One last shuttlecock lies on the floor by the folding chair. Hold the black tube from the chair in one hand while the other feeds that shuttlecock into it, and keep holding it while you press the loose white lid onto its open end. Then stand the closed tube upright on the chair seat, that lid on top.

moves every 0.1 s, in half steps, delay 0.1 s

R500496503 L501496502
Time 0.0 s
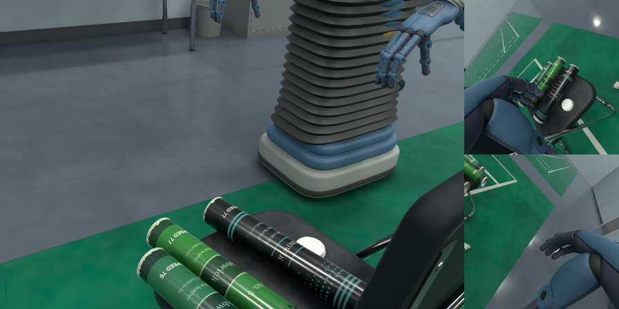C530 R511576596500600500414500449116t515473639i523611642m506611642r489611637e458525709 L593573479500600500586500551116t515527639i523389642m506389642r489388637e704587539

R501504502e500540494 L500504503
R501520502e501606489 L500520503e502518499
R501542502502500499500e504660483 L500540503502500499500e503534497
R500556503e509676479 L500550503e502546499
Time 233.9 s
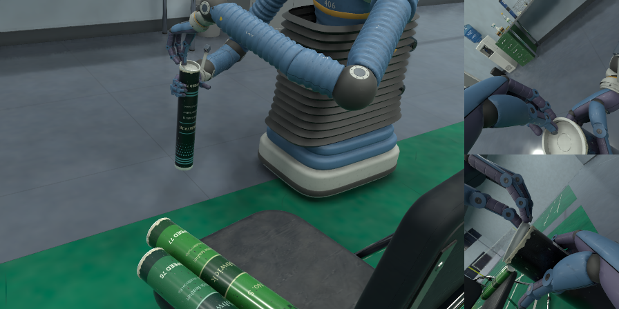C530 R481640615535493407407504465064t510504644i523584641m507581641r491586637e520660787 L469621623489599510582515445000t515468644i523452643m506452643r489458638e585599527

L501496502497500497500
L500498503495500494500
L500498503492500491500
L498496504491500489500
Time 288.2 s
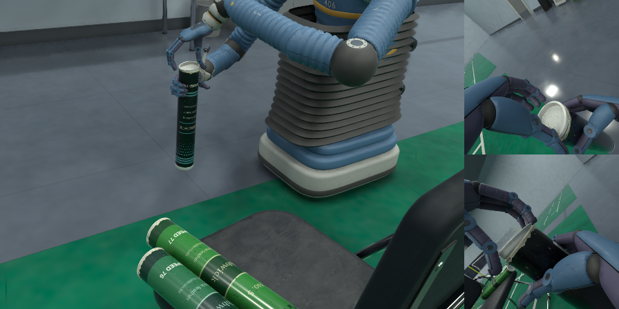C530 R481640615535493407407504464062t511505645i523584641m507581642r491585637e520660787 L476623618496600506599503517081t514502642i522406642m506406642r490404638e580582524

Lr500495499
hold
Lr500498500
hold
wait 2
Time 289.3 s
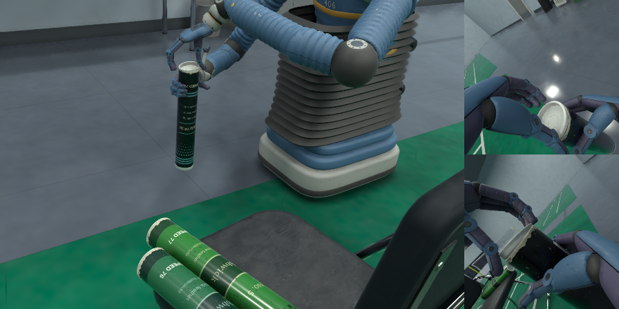C530 R481641615535494407407504464062t510506645i522584641m507581642r491585637e520660787 L476624618495600506599504517082t514503642i523406642m506406642r489397638e581582524

L500500500
hold
L500500500
hold
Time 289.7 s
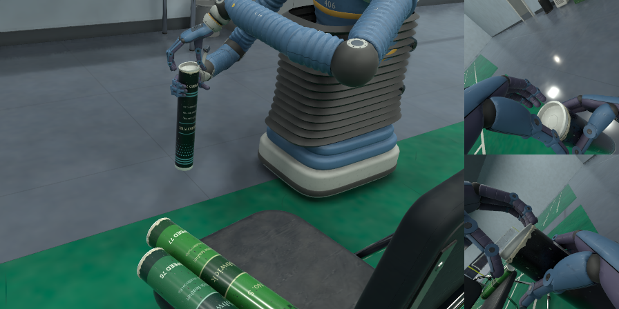C530 R481641615535493407407504464062t509506645i522585641m507581642r491586637e520660787 L476624618494600505598505517082t514504642i523406642m506406642r489397638e581582523

hold
L500498500500496500500t501506499i500502500m500502500r500510500
Rt503510501r499498500 L500498500500492497500t501507499
L501496502500488494500t501507499
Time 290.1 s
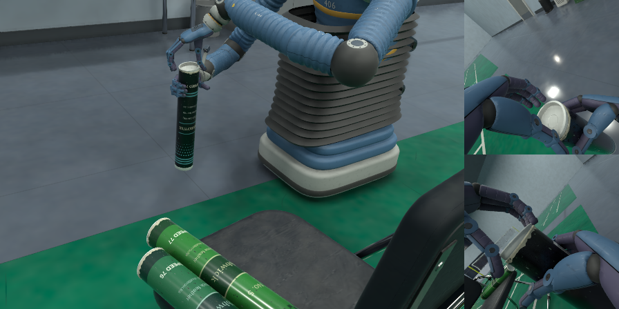C530 R481641615535493407407504464062t509506645i522584641m507581642r491586637e520660787 L476624618494600505598505518083t514505642i523406642m506407642r490400638e581582524

L501492502502482493500
L500492500503480492500t501500500
L498494501502478490500t500498500
L498496501502478490500
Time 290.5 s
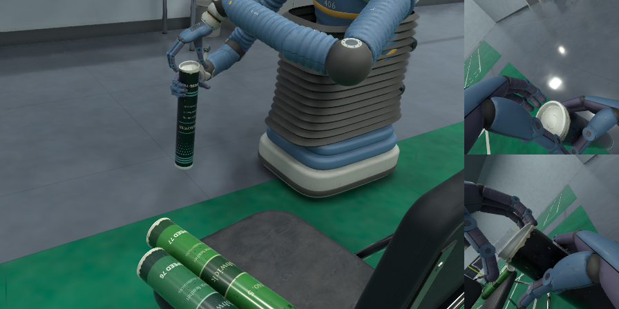C530 R481640615535494407407504464063t511505644i523584641m507581642r490585638e520660787 L476624618499600507596499529089t515512641i523408642m506408642r490407638e577582525

L498496501502480490500
L500496500502486493500
L500496500500492497500
L500496500499496498500
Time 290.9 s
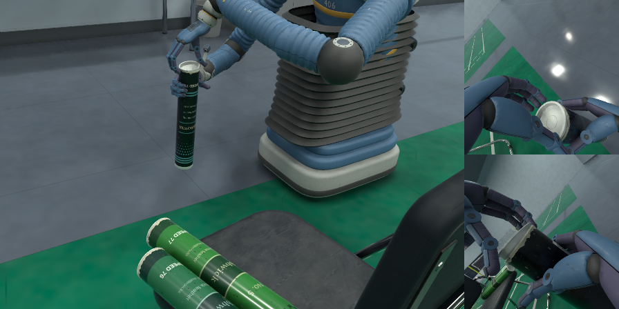C530 R481640615535494407407504465063t511505644i523584641m507581642r490585638e520660787 L476624619504600509590492543086t515509641i523408642m506408642r490407638e573583528

Rt500511501r501499500
hold
hold
Rt501513502m500498499 L503496500500496500500t500495501i500504500m500504500r500503500e500498500
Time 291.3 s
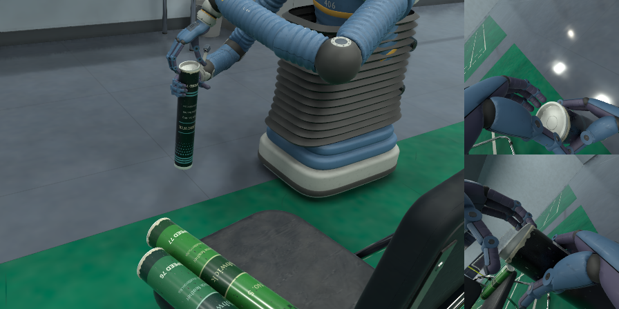C530 R481640615535494407407504465063t510504644i523584641m507581642r491585638e520660787 L476624619505600509589492544086t515509641i523408642m506408642r490407638e572582529

L503496500502492499500t500492502i500507500m500507500r500507500e497500503
L502496499502488499500t500490502i500509500m500510500r500510500e494504505
L502500499500486500500t500496501i500505500m500505500r500505500
L500498500500488500500t500502500i500505500m500505500r500505500
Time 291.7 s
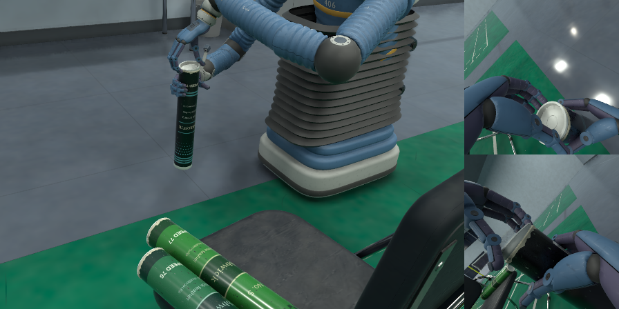C530 R481640615535494407407504465061t510506645i523585641m507581641r491586638e520660787 L476624619505599510587491549073t515503642i523415642m506415642r490414638e571582529

L501496502500492500500t500493502i500503500m500502499r500504500
Lt501484503i500506499m500503499
Rt503511501i500487499 L501498502500498500500t501476504i499509499m500504499
L501498502498498501500t502479504i499510499m500505499
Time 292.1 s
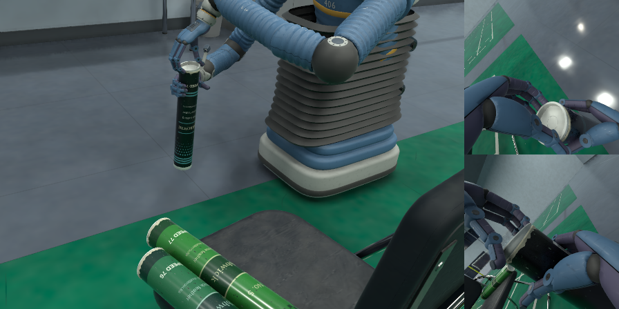C530 R481640615535494407407504464061t509506645i523585641m507581641r491586638e520660787 L476624619504599510583491554070t514502643i523417642m506417642r490420638e570583530

Lt502480503i499512498m500508498r500502500
L503500500498500504500
L502502499495500507500
L503504500495500507500m500507499
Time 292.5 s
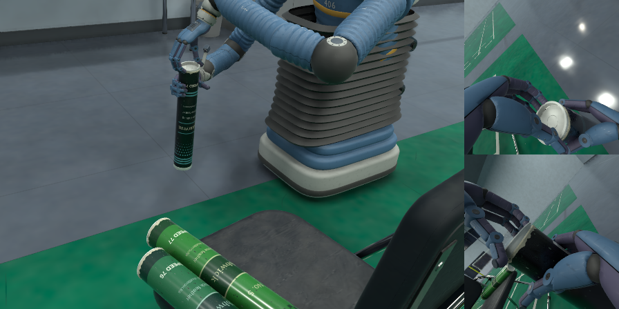C530 R481640615535493407407504464062t510506645i523585641m508581641r491586638e520660787 L476624619504599509583492555068t514500643i523417642m506417642r490421638e570583530

L503504500495500507500
hold
Rt505512502i499487499 L502504499498500504500
hold
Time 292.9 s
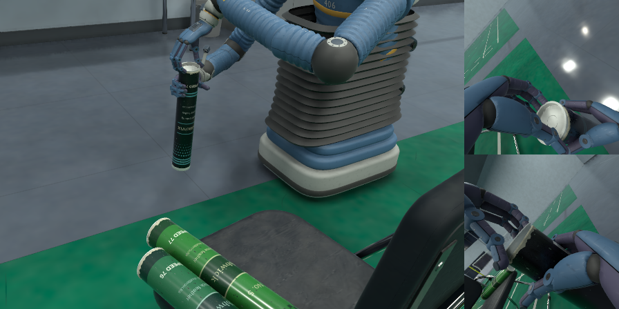C530 R481641615535493407407504464062t509506645i523585641m508581641r491586638e520660787 L476624619500600507583496555068t515501643i523417642m506417642r490422638e570583530

hold
hold
L502500499497500505500
L503500500495500507500
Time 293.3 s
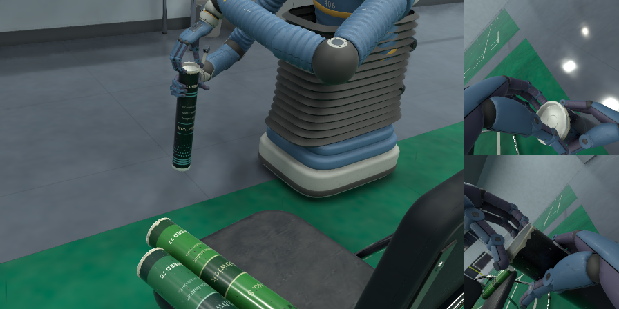C530 R481641615535493407407504464061t509507645i523585641m507581641r491586638e520660787 L476625619500600507583496555068t515501643i523417642m506417642r490422638e571583530

L503500500494498508500
Rt506510501m499497500 L500500500494498508500
L500498500495500510500
L502498499497500508500
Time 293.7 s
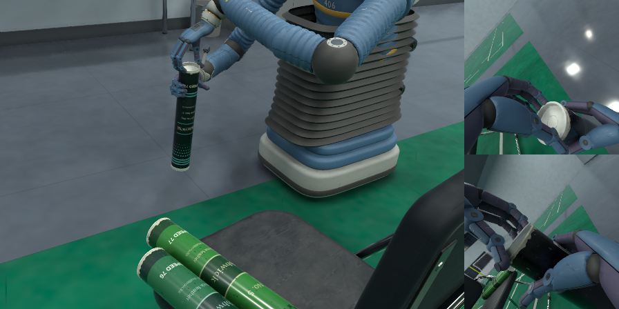C530 R481641615536493407407504464062t510506645i523585641m507581642r491587638e520660787 L476624619496600504583501556069t515501643i523417642m505417642r490422638e571583530

L502500499497500505500
hold
hold
hold
L497500497
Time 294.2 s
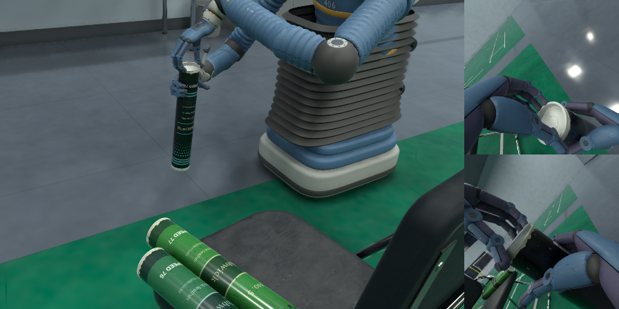C530 R481641615535493407407503464062t510506645i523585641m507581642r491587638e520660787 L476624619494600504583503555069t515501643i523417642m505417642r490422638e571584530

L496500495
L496502495
L496502495e500498500
hold
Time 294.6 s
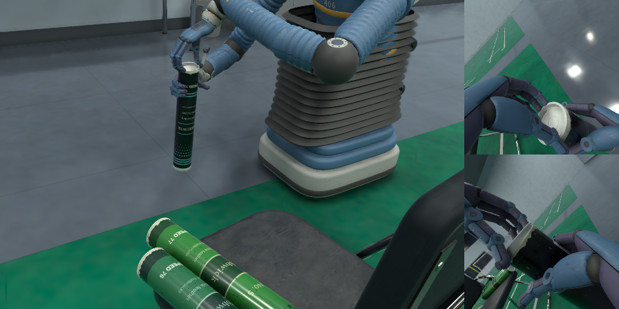C530 R481641615536493407407504464062t511506645i523585641m507581642r491587638e520660787 L475624619494600504583503555069t515501642i523417642m505417642r490422638e571584530

Lt501482503i498509499
Rt500511501m501498499 L500504497t500484503i499505500m500504500
Lt500483503i499506499
Lt500484503
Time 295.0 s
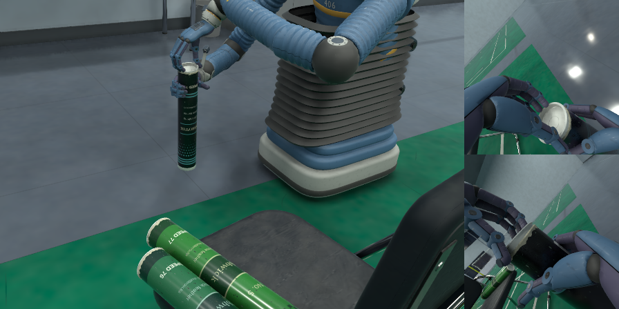C530 R481641615535493407407505464062t513506645i522586641m507581642r491586638e520660787 L475624619493600503583504555064t515499643i523421642m505419642r490422638e571582530

Lt500485503i500505499m501503499
hold
Rt500511501 Lt500489502i500503499m500502499
L502502499t500496501i499501500m500501500
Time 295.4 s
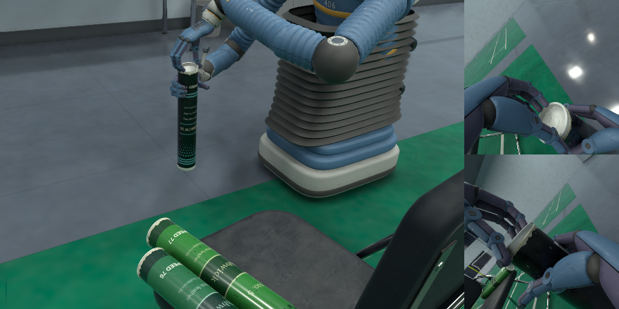C530 R481641615535493407407505464062t512506645i522586641m507581642r491586638e519660787 L475624619493600503583504555064t515500643i523421642m506419642r490422638e571582530

L503498500t500500499i499500500m499500500
L503494500t500501500i500499500m500499500r500499500
L504490502i500498500m500498500r500498500
L504482502t500501500i500497500
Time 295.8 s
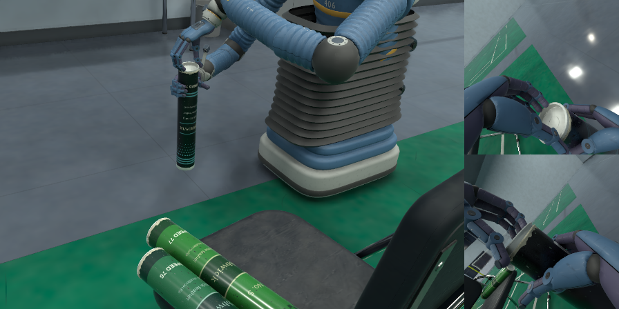C530 R481641615535493407407505464062t511506645i522586641m507581642r491586638e520660787 L475623619493600503583504555067t515502642i523421641m505419642r490421638e571582530

L504476502t500502500i500495501m500496501r500496500
L503472500t500504499i500493500m500494500r500493500
L503474500t500503499i500494500m500495500r500492500
L501478502i500497500
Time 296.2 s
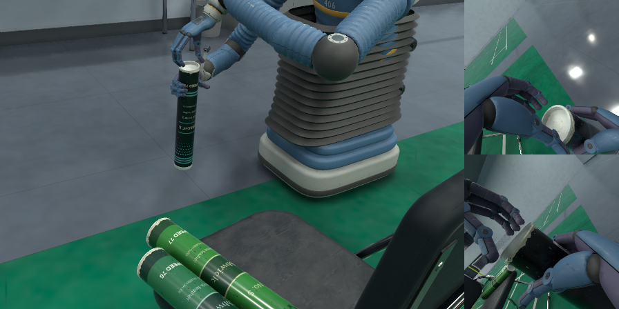C530 R481640615535494407407504464062t511506645i523585641m508581642r491586638e520660787 L476619619493600503583505555076t515505642i523414642m505413642r490415638e570581530

L500484500
Rt500511501r499498499
Lm501500500
hold
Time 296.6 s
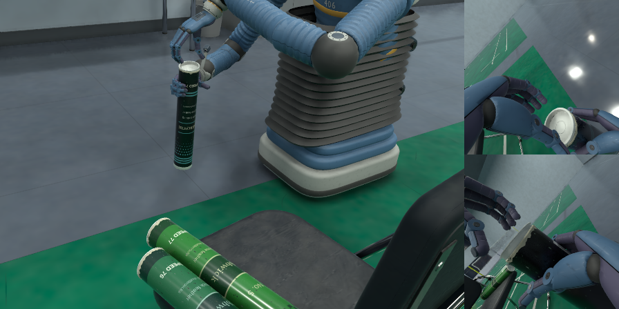C530 R481640615535494407407504465062t511506644i523585641m508581642r491586637e520660787 L476617619493600503583505555078t515505642i523413642m505412642r490412638e570580530

L503496500
Lt501491502i500492500m500491501r500491500
Lt501488502i499491500
Lt501488502i500491500m499491501r500491500
Lt501489501i500491499m500490500r500491499
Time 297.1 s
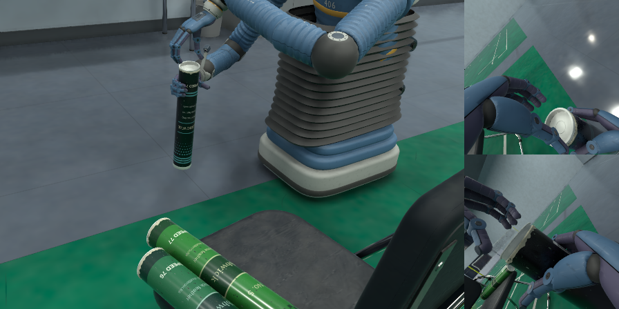C530 R481640615535494407407504465062t510506644i523585641m507581642r491586637e520660787 L476617619493600503583505555077t516498643i523406642m506405643r490404638e570580530

Lt502489501i500492499m500490500r500491499
Lt502491500i500493499m500490499r500491499
Lt501495500i500496500m500491499r500494499
Lt500498500i500497500m500492499r500495500
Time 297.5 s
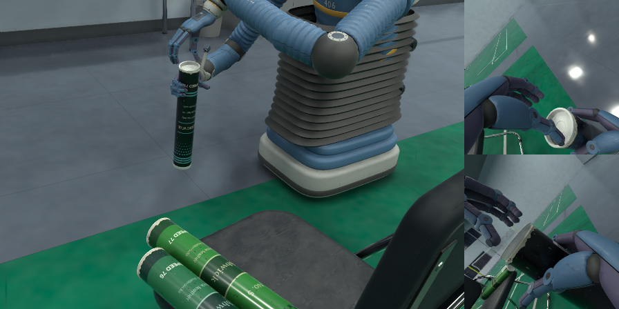C530 R481640615535494407407504465062t510506644i523585641m507581642r491586637e520660787 L476617619493600503583505555075t518484644i522396641m506393643r489393637e570580530

Lt500498498i500497500m500495500r500496500
Lt500497501
Lt500497502i500498500r500497500
Li500498500r500497500
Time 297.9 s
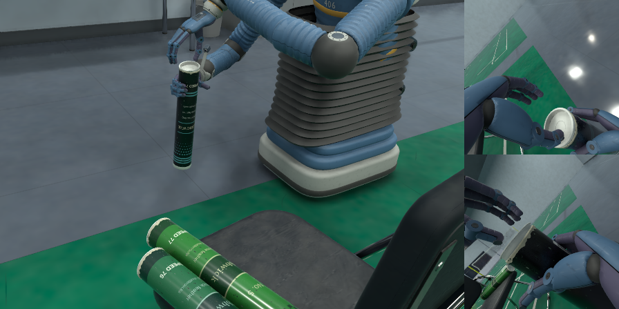C530 R481640615535494407407504465062t510506644i523585641m507581642r491586637e520660787 L476617619493600503583505555076t518480646i523392641m506385642r489387637e570580530

Lt500497501
Li500498500
L504496499499506498500i501498500
L507496499499516498500t501498500i501498500e514492488
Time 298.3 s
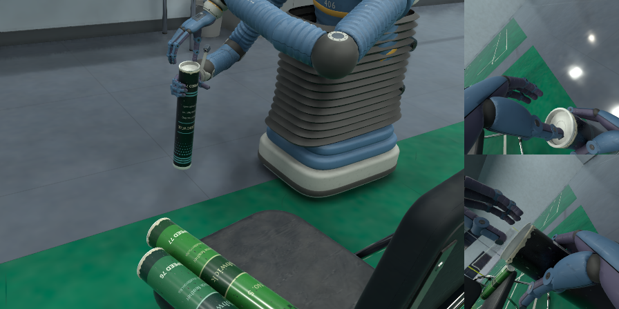C530 R481640615535494407407504465062t510506644i523585641m507581642r491586637e520660787 L476617619493600503583505555074t518476648i523390641m506385642r489385637e570580530

Rt502512502r500498500 L509496498499530498500t501498500i500498500
L513496497497540497500t501498500i500498500
L515494495496546495500t500497500i500498500e538486473
L516492497497548497500e537486476
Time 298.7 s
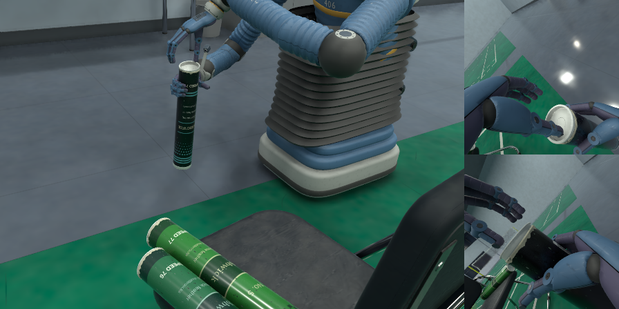C530 R481640615535494407407504465061t511507645i523585641m507580642r491586637e520660787 L478617619495600502593503538073t519474648i523387641m506385642r489385637e574577526

L516492497497548497500t500497499e536486477
L514496498497544497500e530488480
L510496497500534497500t500498500e522494486
L507496496500522497500t500497500
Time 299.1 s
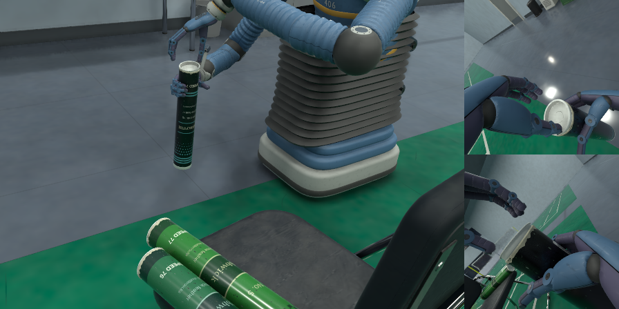C530 R481640615535494407407504465061t511507645i523585641m507580642r491586637e520660787 L481616618499600500600501503070t519470647i523385641m506385642r489385637e581573521

L504494499500510500500t500497500
L501494502500504500500
Lt501498500
Lt501498500
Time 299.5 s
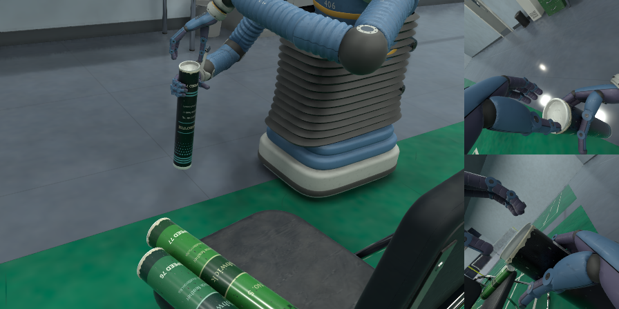C530 R481640615535494407407504465061t511507645i523585641m507580642r491586637e520660787 L481616618500600500600500493067t519467648i523385641m506385642r489385637e583572520

Lt498517500
Rt500510501r500498500 L503496500t498512500
Lt499507500
Lt500497500
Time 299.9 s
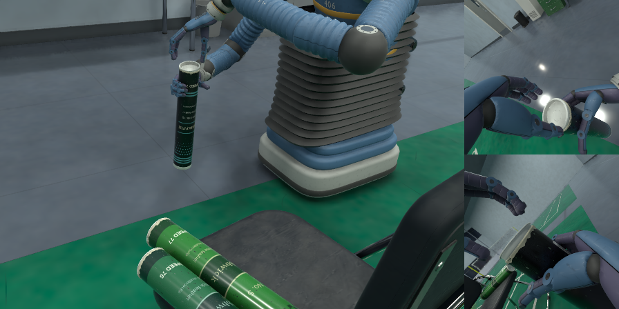C530 R481640615535494407407504465061t511507645i523585641m507580642r491586637e520660787 L481616618500600500600500493077t518478648i523385641m506385642r489385637e583572520

Lt500497500
Lt500497500
Lt500497500
hold
Lt501498500
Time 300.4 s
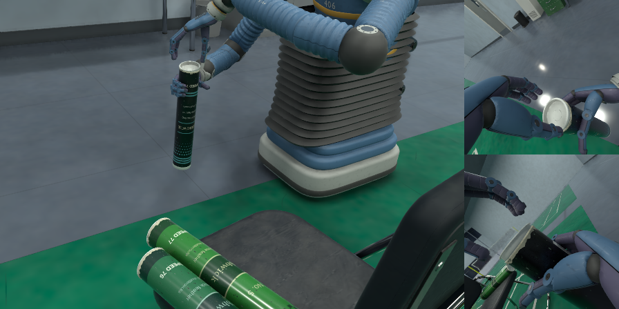C530 R481640615535494407407504465061t510506645i523585641m507580642r491586637e520660787 L482616618500600500600500493074t519474648i523385641m506385642r489385637e583572520

hold
Lt500501500
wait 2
Rt502511501i499487499
hold
Lt500499500
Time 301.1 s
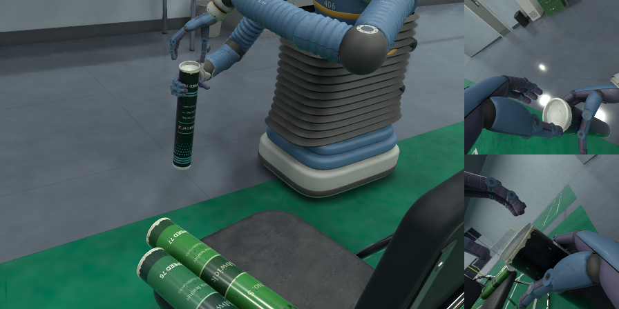C530 R481640615535494407407504465061t510506645i523585641m507580642r491586637e520660787 L481616618500600500600500493073t519473648i523385641m506385642r489385637e583572520

hold
hold
Lt499508500
hold
hold
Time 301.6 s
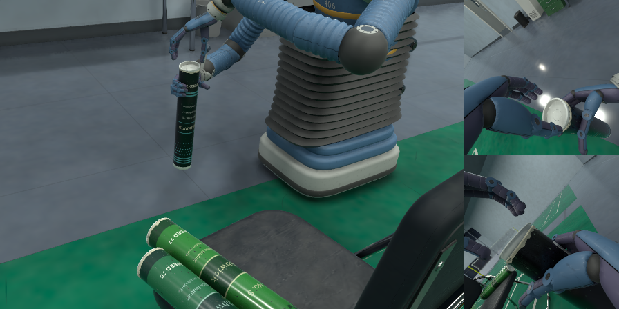C530 R481640615535494407407504465062t511506645i523585641m507580642r491586637e520660787 L481616618500600500600500493074t519474648i523385641m506385642r489385637e583572520

Lt500501500
hold
Lt500499500
Lt500499500
Lt500499500
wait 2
L500498500503500497500t500498500
L499500498506500495500
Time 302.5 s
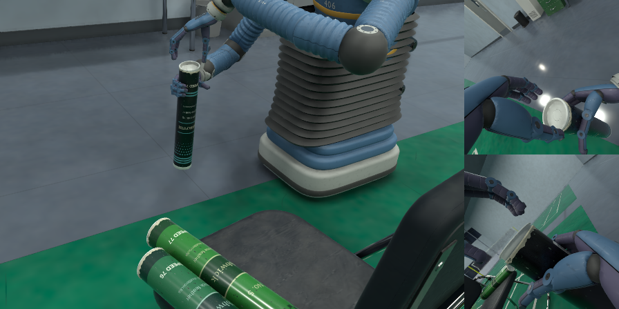C530 R481640615535494407407504465062t511506645i523585641m507580642r491586637e520660787 L481616618500600500600500493079t518479648i523385641m506385642r489385637e583572520

L499504496511500491500
L499506493514500488500t500498500
L498508494514502488500
L499512496512502490500
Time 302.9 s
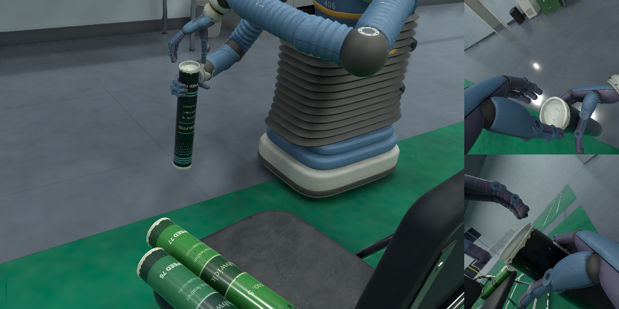C530 R481640615535494407407504465062t511506645i523585641m507580642r491586637e520660787 L481617617506600507600494492076t518477648i523385641m506385642r489385637e584574520

L500514497
L500512500
L501508502t500501500
L501506502
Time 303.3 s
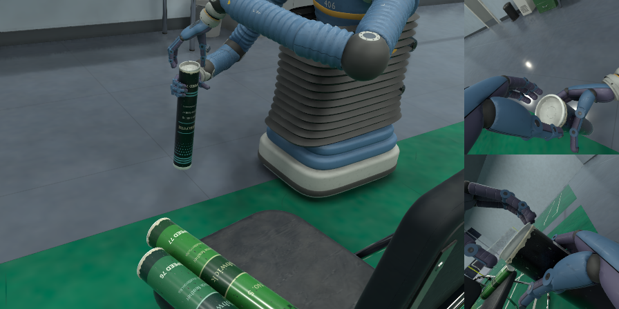C530 R481640615535494407407504465062t511506645i523585641m507580642r491586637e520660787 L481620617511599512599490491075t518476648i523385641m506385642r489385637e585576520

hold
hold
hold
L503496500502500499500t501498500i501506502m500506501
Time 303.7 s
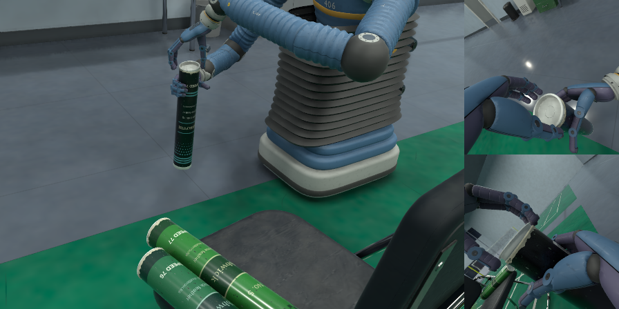C530 R481640615535494407407504465062t511506645i523585641m507580642r491586637e520660787 L481622617511599512599490491076t518476648i523385641m506385642r489385637e585577520

hold
Li500506502m500506501
Lt500498500i500505501m500506501
Lm500506500
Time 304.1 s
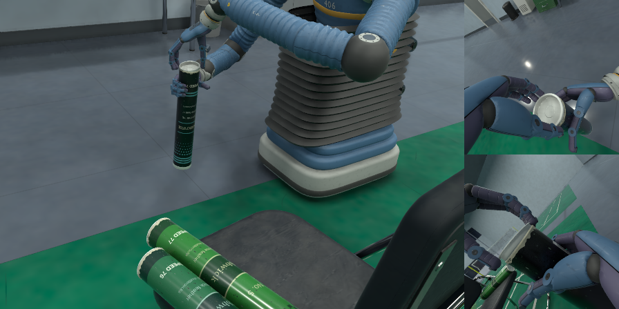C530 R481640615535494407407504465062t510506645i523585641m507580642r491586637e520660787 L481622617511598513599490491068t519475648i524392643m506391643r489385637e585577520

Li499504500m500506500
Li499505501m500506500
Li499505501m501506500
Lm501506500
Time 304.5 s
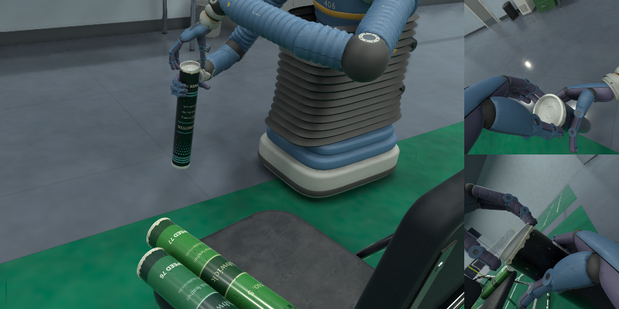C530 R481640615535494407407504465062t510506645i523584641m507580642r491586637e520660787 L481622617511598513599490491065t519475648i524395643m506396643r489385637e585577520

Lt500497500
Lt500496500
hold
hold
L501496502498500501500
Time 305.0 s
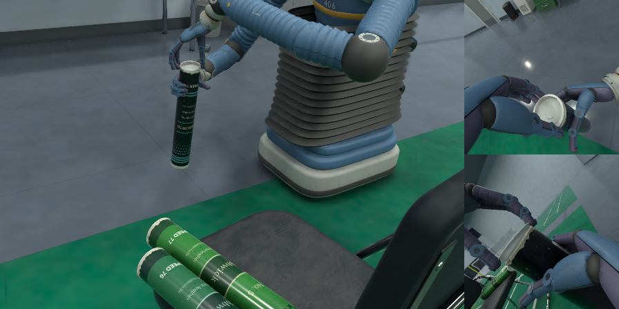C530 R481640615535494407407504465062t510506645i523584641m507580641r491586637e520661787 L481622617511598513599490491065t519476648i524395644m506397643r489385637e585577520

L503496500498500504500
L503496500498500504500
L504496502497498505500
L504494502497498505500
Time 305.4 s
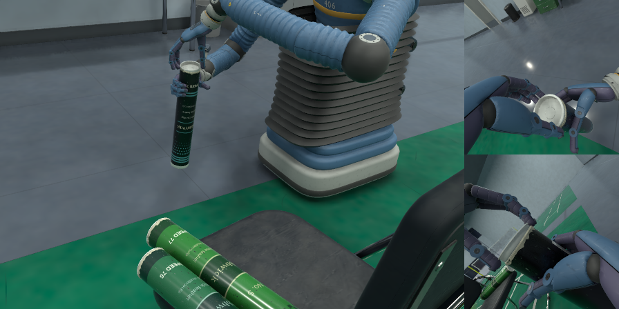C530 R481640615535494407407504465062t510506645i523584641m507580641r491586637e520661787 L481622617510599512599491491065t519476648i524395644m506397643r489385637e586577520

Rt503512502 L504494502495500507500e502496499
L504494502495500507500
L504494502495500507500
L504496502497498505500
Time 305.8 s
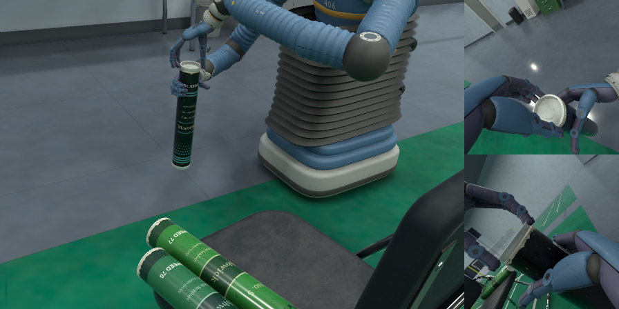C530 R481640615535494407407504465060t511507646i523584641m507580641r491585637e520660787 L482621617505599509600496492064t519476648i523396644m506398643r489385637e586576520

L503496503497498505500
L501496502497500503500
L501496502497500503500
hold
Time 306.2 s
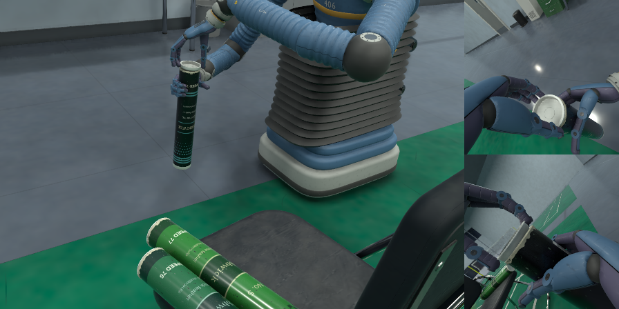C530 R481640615535494407407504465060t511507646i523584641m507580641r491585637e520660787 L482621617502600506600499493064t519476648i523396644m506398643r489385637e586576520

L503496500
hold
Rt501510501r500498500
hold
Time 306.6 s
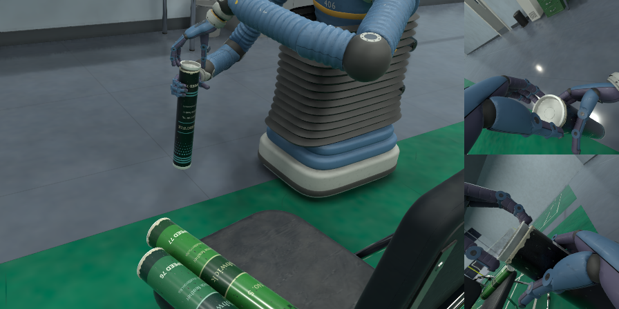C530 R481640615535494407407504465060t511507646i523584641m507580641r491585637e520660787 L482621617501600506600500493064t519476648i523396644m506398643r489385637e586576519

hold
hold
L500496500502500499500
L500496500503500497500
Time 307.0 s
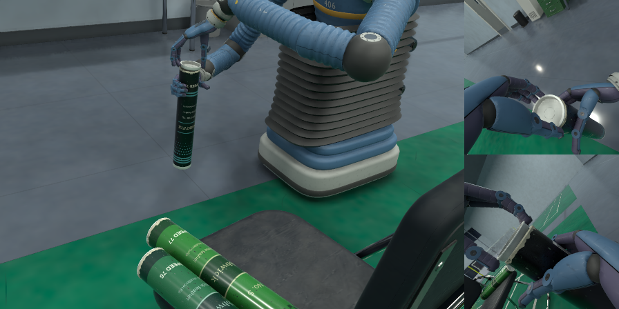C530 R481640615535494407407504465060t511507646i523584641m507580641r491585637e520660787 L482621617501600506600499493064t519476648i523396644m506398643r489385637e586576519

L499496498506502498500
L499496498506502498500
Rt500510501 L500496500506500498500
L498496501506500498500
